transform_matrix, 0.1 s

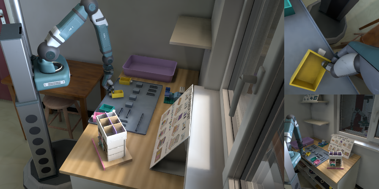R 434 16 29, 56 -22 -80, -75 29 -60, 0, tips 34 51 119, 20 48 122, 6 41 64. Base. Camera 49 -1319 948, 34 75 -56, 92 -38 5
matrix: -0.363 -0.745 0.559 0.434 -0.932 0.290 -0.219 0.016 0.001 -0.601 -0.800 0.029; gripper: 0.000; thumb: 0.034 0.051 0.119; index: 0.020 0.048 0.122; middle: 0.006 0.041 0.064
base: 0.000 0.000 0.000

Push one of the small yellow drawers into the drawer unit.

matrix: -0.363 -0.745 0.559 0.434 -0.932 0.289 -0.219 0.016 0.001 -0.601 -0.800 0.029; thumb: 0.024 0.061 0.114; index: 0.020 0.046 0.121; middle: 0.005 0.041 0.065
